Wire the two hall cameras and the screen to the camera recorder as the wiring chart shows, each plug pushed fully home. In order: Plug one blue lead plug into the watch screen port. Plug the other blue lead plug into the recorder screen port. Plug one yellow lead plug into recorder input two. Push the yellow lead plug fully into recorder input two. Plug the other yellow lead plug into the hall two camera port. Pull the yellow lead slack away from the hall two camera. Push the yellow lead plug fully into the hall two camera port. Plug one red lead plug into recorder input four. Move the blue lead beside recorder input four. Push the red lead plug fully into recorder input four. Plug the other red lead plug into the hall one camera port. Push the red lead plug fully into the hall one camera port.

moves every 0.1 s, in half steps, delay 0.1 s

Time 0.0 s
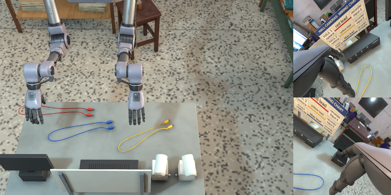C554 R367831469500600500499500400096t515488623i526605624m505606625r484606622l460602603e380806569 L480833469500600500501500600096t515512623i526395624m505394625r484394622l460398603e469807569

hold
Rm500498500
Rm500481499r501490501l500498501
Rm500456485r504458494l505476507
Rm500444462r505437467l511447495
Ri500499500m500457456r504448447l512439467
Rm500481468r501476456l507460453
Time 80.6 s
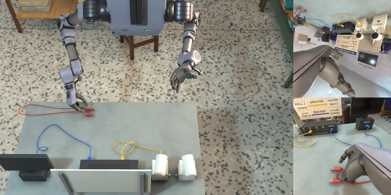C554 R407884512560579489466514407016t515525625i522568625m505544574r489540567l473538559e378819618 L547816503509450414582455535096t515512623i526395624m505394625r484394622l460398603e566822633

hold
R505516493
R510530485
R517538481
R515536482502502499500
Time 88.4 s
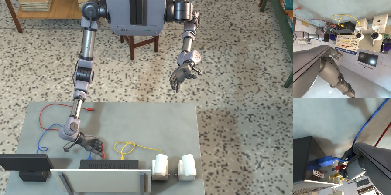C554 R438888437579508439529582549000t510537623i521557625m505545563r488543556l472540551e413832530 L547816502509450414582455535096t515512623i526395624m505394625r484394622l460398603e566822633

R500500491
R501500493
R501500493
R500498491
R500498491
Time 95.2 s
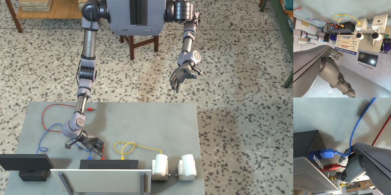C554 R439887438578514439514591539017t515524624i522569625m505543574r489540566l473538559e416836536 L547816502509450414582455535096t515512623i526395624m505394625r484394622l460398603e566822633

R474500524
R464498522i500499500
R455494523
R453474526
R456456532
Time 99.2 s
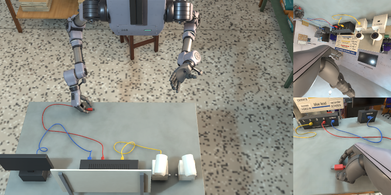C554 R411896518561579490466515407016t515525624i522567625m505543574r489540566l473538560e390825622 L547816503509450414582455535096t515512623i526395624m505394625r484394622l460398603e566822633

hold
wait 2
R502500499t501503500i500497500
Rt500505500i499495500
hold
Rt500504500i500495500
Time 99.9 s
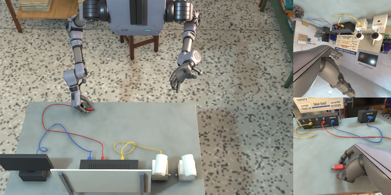C554 R411896518561579490466515407011t515528624i522564626m505543574r489540566l473538560e390825622 L547816503509450414582455535096t515512623i526395624m505394625r484394622l460398603e566822633

Rt500504500i499495500
Rt500504500i499495500
Rt500504500i500495500
Rt500504500
R500498500t501508498i499491497m500500499r500500499l500500499
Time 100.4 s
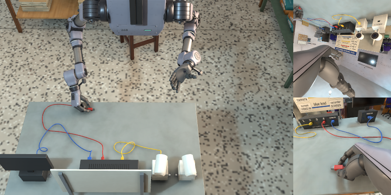C554 R411896518561579490466515407003t515533625i521558626m505543574r489540566l473538560e390825622 L547816503509450414582455535096t515512623i526395624m505394625r484394622l460398603e566822633

R501492502t502517494i499483492m500500497r500500497l500500497
R501484502t503525489i498476487
R500474500i498477488m500500497r500500497
R499462498t505525490i498476489m500500497r500500497l500500498
R500448500t507524491m500500497l500500498
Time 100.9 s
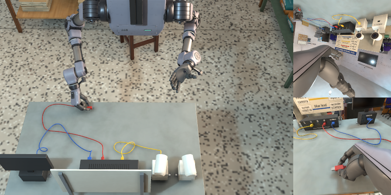C554 R411892518561579490466515407000t511535623i521556625m505544570r489540563l473538557e388824623 L547816503509450414582455535096t515512623i526395624m505394625r484394622l460398603e566822633

R500438500t508524491m500500497r500500497l500500498
R500436500i498476488m500500497r500501497l500500498
R500446500
R502460499t509524490m500500497r500501498l500501498
R502478499
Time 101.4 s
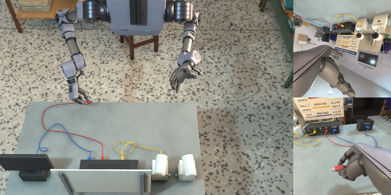C554 R411878518561579490466515407000t511535624i521556625m505544566r488541558l473538554e376813623 L547816503509450414582455535096t515512623i526395624m505394625r484394622l460398603e566822633

R502490499m500501497r500501498l500501498
hold
R498500501
Rt509524490r500501499l500501499
hold
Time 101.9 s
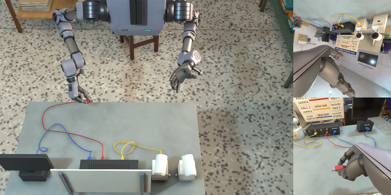C554 R411875518561579490466515407000t512535624i521556626m505545563r488542556l473539552e373810623 L547816503509450414582455535096t515512623i526395624m505394625r484394622l460398603e566822633

hold
hold
hold
B500501500
B500507502
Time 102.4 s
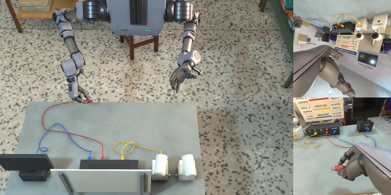C554 R411875518561579490466515407001t514535624i521556626m505545563r488543556l472540551e373810623 L547816503509450414582455535096t515512623i526395624m505394625r484394622l460398603e566822633

B501520506
B501535510
B501548514
B501558516
B502560517
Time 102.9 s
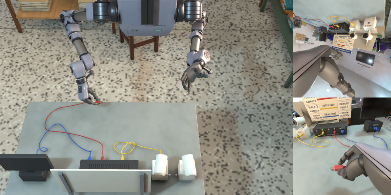C554 R429875515561579492470515406001t514535624i521556626m505545563r488543556l472540551e385810619 L566816504512450414581455538096t515512623i526395624m505394625r484394622l460398603e578822635

B502559517
B502553516
B501542512
R496498500 B501528508
B500513504
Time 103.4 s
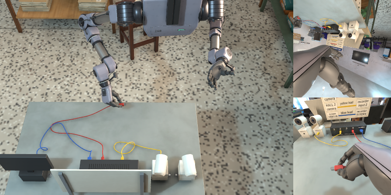C554 R461875512562579496475515404001t514535624i521556626m505545563r488543556l472540551e412810613 L598816508517450415578454542096t515512623i526395624m505394625r484394622l460398603e604822639

B501509503
B502518506
B504534510
B506549514
B507558517
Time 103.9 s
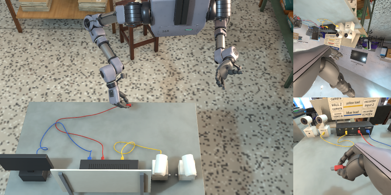C554 R473875510561579497477515404001t514535624i521556626m505545563r488543556l472540551e422810610 L610816509519450415578455544096t515512623i526395624m505394625r484394622l460398603e613822641

Rt509525490i498475487 B507560518
B507557517
B506550515
B505539512
B503525508
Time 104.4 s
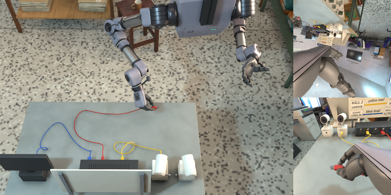C554 R509875505562579501483515403001t516534624i521556626m505545563r488543556l472540551e451810603 L645816513524450417575454549096t515512623i526395624m505394625r484394622l460398603e639822645

B501510503
hold
Rt505525490
hold
hold
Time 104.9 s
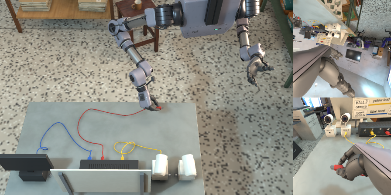C554 R513875505561579501484515402001t516534624i521556626m505545563r488543556l472540551e457810601 L649816514525450417574455549096t515512623i526395624m505394625r484394622l460398603e645822646

hold
hold
hold
hold
hold
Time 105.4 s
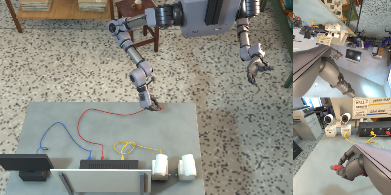C554 R513875505562579501484515402001t516534624i521556626m505545563r488543556l472540551e457810601 L649816514525450417574455549096t515512623i526395624m505394625r484394622l460398603e645822646

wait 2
R504500491506506494500
R508500482512514489500
R512500473518520483500
R516500466523526480500t504525490
R519502460528530476500
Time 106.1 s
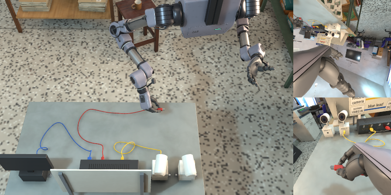C554 R514875503566575502478521405001t516534624i521556626m505545563r488543556l472540551e459814599 L649816514525450417574455549096t515512623i526395624m505394625r484394622l460398603e645822646

R521502456530534472500
R522502453532534471500
R522502453533532473500
R525500454535532472500
R526500456533532473500
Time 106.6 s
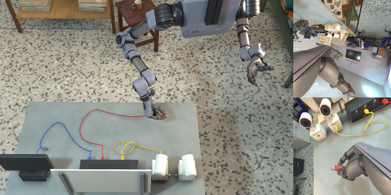C554 R521875490584555497462555426001t514534624i521556626m505545563r488543556l472540551e468827590 L649816514525450417574455549096t515512623i526395624m505394625r484394622l460398603e645822646

R528500455533532473500
R529500454533532473500
R529498454535532472500
R529500454535532472500
R530502451535532472500
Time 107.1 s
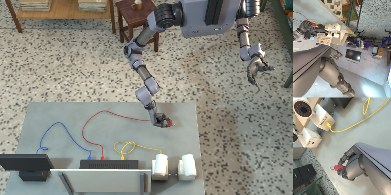C554 R528874479592536486462581455001t514535624i521556626m505545563r488543556l472540551e479837578 L649816514525450417574455549096t515512623i526395624m505394625r484394622l460398603e645822646

R530502451536530473500
R530504451536530473500
R532508450536530473500
R531514448537530475500
R532518446538530474500
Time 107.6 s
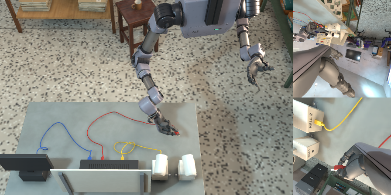C554 R537875464592518466481598498001t514535624i521556626m505545563r488543556l472540551e490843565 L649816514525450417574455549096t515512623i526395624m505394625r484394622l460398603e645822646

R533526440537530472500
R530530440536528473500
R527534442532526475500
R524536445530524479500
R520534454523520483500
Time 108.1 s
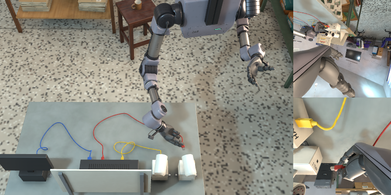C554 R545881448585510447509594532001t514535624i521556626m505545563r488543556l472540551e502844548 L649816514525450417574455549096t515512623i526395624m505394625r484394622l460398603e645822646

R515528464517516486500
R509522475511510491500t507525490
R505514484509506495500
R502506492503504498500
R501504497502502499500
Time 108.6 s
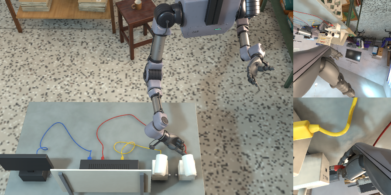C554 R548888439579508439524587543001t514534624i521556626m505545563r488543556l472540551e507842539 L649816514525450417574455549096t515512623i526395624m505394625r484394622l460398603e645822646

R500502500
Rt503526489
hold
hold
R498500501
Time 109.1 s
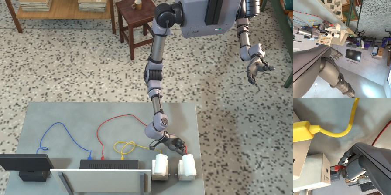C554 R548888438578508438525586543000t512535624i521556625m505545563r488543556l472540551e507842538 L649816514525450417574455549096t515512623i526395624m505394625r484394622l460398603e645822646

R496500500
hold
hold
hold
R503500496507502496500
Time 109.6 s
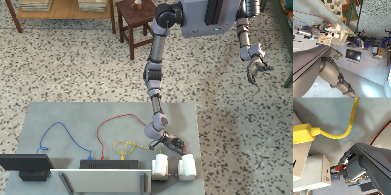C554 R548888439578508438525587543000t509536623i521555625m505545563r488543556l472540551e507842538 L649816514525450417574455549096t515512623i526395624m505394625r484394622l460398603e645822646

R503500494513502490500
R501498490517504489500
R500498491517504490500
R501500493
R501500493503500498500
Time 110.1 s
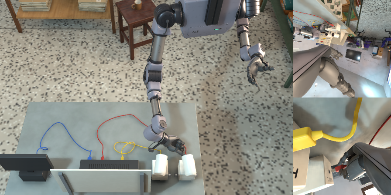C554 R548888437577510437532579552000t509536623i521555625m505545563r488543556l472540551e506840534 L649816514525450417574455549096t515512623i526395624m505394625r484394622l460398603e645822646

R501500493
R501500493
R500500491
R500498491
R501496490
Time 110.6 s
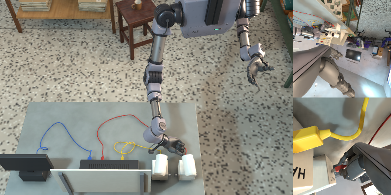C554 R548888435577510437533578553000t509537623i521555625m505545563r488543556l472540551e507839531 L649816514525450417574455549096t515512623i526395624m505394625r484394622l460398603e645822646

R500496488
R501494486
R500492484t510523491i498475487
R502492483
R501494486
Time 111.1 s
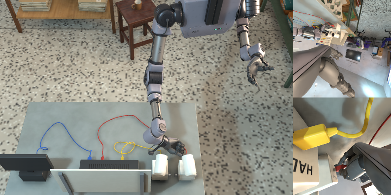C554 R548888433577511437533578554000t509537623i521556625m505545563r488543556l472540551e507838529 L649816515525450417574454549096t515512623i526395624m505394625r484394622l460398603e645822646

R501494486
hold
hold
R501494493t507517494i498480491
R499496498t502506499i499493498
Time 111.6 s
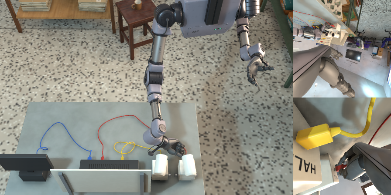C554 R548888433577511438533578554000t509537623i521556625m505545563r488543556l472540551e508838528 L649816515525451417574454549096t515512623i526395624m505394625r484394622l460398603e645822646

R499498503495500503500t500499500i500501500
R502498508489498509500
R504498520484494516500i500500499
R506500531479494521500t500499499i500500499
R504496532479494521500t500497500i500501500
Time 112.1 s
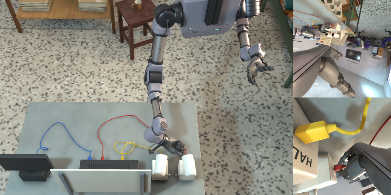C554 R548888435578511438526583549002t509536623i522559626m505545563r488543555l472540551e508840533 L649816514525450417574455549096t515512623i526395624m505394625r484394622l460398603e645822646

R504494523484496516500t502493501i501506500m500499503r500499503l500499502
R501494511491498509500t504494501i501506500m500499507r500499505l500499504
Rt504496501m500499509r500499506l500499505
Rt504498501i500501500r500499506l500499505
Rm500500505r500499505l500499504
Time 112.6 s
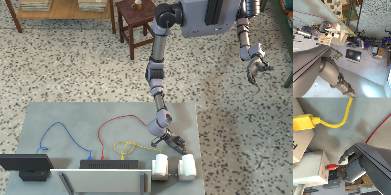C554 R549887440578514439515591539010t512529624i522565625m505543569r488542560l473539554e510844541 L649816514525450417574455549096t515512623i526395624m505394625r484394622l460398603e645822646

Rr500499504l500499503
Rt501502500i500499500l500500502
Rt501506500i500495500
R501500502l500500501
Rt500505500i499495500
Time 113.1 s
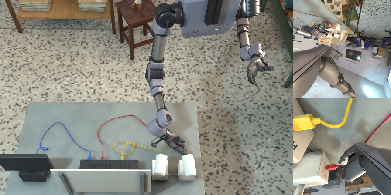C554 R549887440578514439515591539008t515530624i522563626m505543574r489540566l473538559e510843541 L649816514525450417574455549096t515512623i526395624m505394625r484394622l460398603e645822646

Rt500504500i500495500
Rt500504500i500495500
Rt500504500i500494500
Rt500505500i500500499
Rt500505500
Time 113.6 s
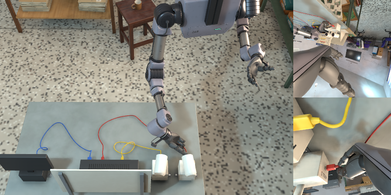C554 R549887440578514439515591540000t515537625i521557626m505543574r489540566l473538560e510844541 L649816514525450417574455549096t515512623i526395624m505394625r484394622l460398603e645822646

Rt500506499i500501499
Rt500506500
Rt500506500i500499500
Ri500499500
Rt500504498i499495499
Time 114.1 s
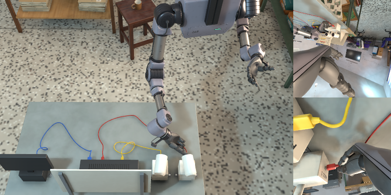C554 R549887440578514439515591540000t515542625i522559626m505543574r489540566l473538560e510844541 L649816514525450417574455549096t515512623i526395624m505394625r484394622l460398603e645822646

Rt501509497i499489497m500500498r500500498l500500498
Rm500500497r500500497
Rm500500497l500500497
R499498498m500500497r500500497
Rm500500497r500500497l500500498
